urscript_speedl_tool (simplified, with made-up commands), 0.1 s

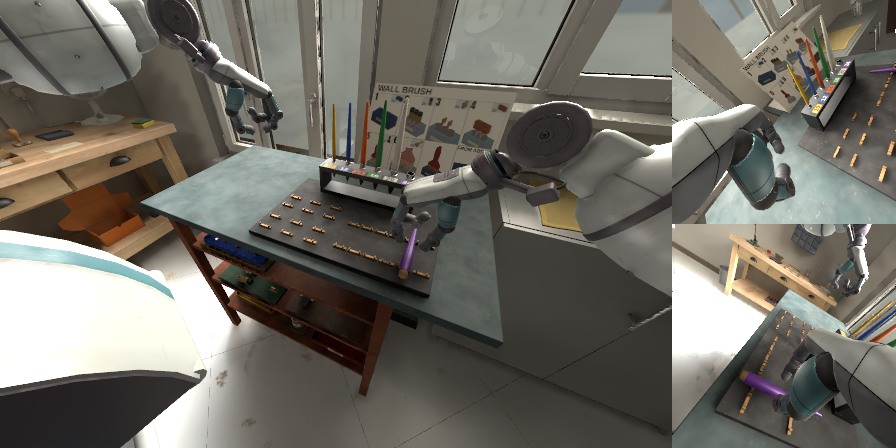R 160 323 337, -7 100 -2, -89 -5 45, 15, tips 21 33 153, 23 83 155, 9 54 93. L -206 201 621, 0 100 -1, -83 -1 -56, 9, tips 24 -37 133, 27 -78 135, 9 -54 93. Camera 388, 0 64 77, 100 0 0

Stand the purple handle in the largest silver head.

right: speedl(in_tool([-0.004, -0.007, 0.070, 0.07, -0.04, 0.09]), a=5)
right: rq_move(222)
right: set_thumb([0.000, 0.000, 0.000])
right: set_index([0.000, 0.000, 0.000])
right: set_middle([0.000, 0.000, 0.000])
left: speedl(in_tool([0.000, 0.000, 0.000, 0.00, 0.00, 0.00]), a=5)
left: rq_move(236)
left: set_thumb([0.000, 0.000, 0.000])
left: set_index([0.000, 0.000, 0.000])
left: set_middle([0.000, 0.000, 0.000])
